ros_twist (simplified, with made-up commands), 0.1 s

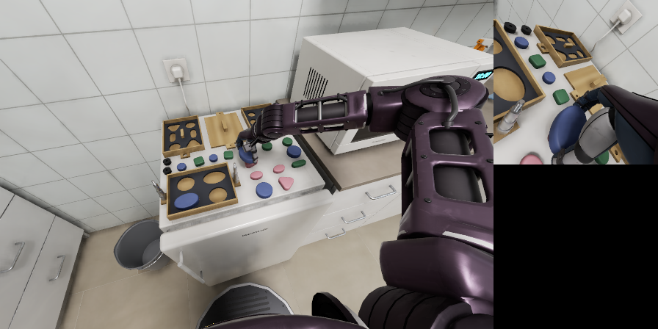R 532 -87 80, -2 -1 -100, 90 44 -2, 67, tips 13 0 105, 20 80 105, 5 80 106, -8 34 48, -18 34 44. Base. Camera 127 -16 510, 63 -11 -77, -17 -99 0

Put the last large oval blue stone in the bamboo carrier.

twist: {linear: {x: -0.041, y: 0.161, z: -0.004}, angular: {x: -0.02, y: -0.06, z: 1.62}}
gripper: {position: 0.052}
thumb: {thumb_x: 0.000, thumb_y: 0.000, thumb_z: 0.000}
index: {index_x: 0.000, index_y: 0.000, index_z: 0.000}
middle: {middle_x: 0.000, middle_y: 0.000, middle_z: 0.000}
ring: {ring_x: -0.010, ring_y: 0.009, ring_z: -0.006}
little: {little_x: -0.003, little_y: 0.009, little_z: -0.010}
cmd_vel: {linear: {x: 0.000, y: 0.000}, angular: {z: 0.00}}
